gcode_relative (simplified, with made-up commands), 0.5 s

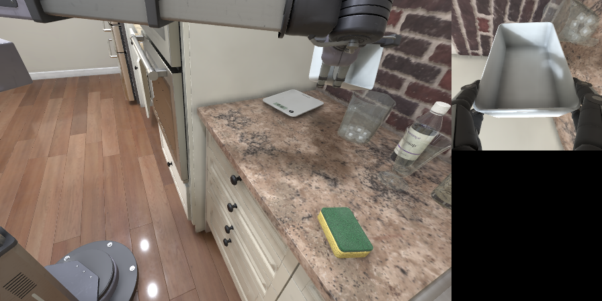R 539 -730 1185, 91 8 -42, -40 -15 -90, 125, tips 18 -71 146, 18 71 146, -18 71 146, -18 -71 146. Camera -81 -749 1313, 71 33 -63, 47 -88 7

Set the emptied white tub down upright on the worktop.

G91 G1 X-48.0 Y29.7 Z-27.9 A-25.9 B8.2 C-1.7 S110.8
